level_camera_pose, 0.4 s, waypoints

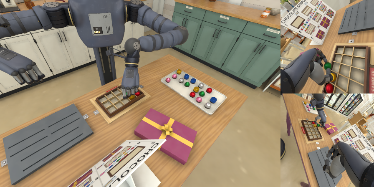R -372 336 364, 0 100 0, 98 0 -19, 0, tips 17 35 107, 18 58 108, 7 43 74, -10 40 66, -21 39 60. L -42 465 436, 0 100 0, 7 0 100, 13, tips 17 -26 107, 18 -65 109, 7 -44 66, -10 -42 59, -22 -40 53. Base. Camera 515, 3 72 69, 100 -4 0
R407584341500600500598500481000t500500500i500500500m500500500r500500500l500500500 L489616359500600500507500600013t500500500i500500500m500500500r500500500l500500500 B500500500

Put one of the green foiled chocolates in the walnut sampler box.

Rm500501500r500500499l500501499 L487620359500600500506500600000t500497498i501505498l501500501
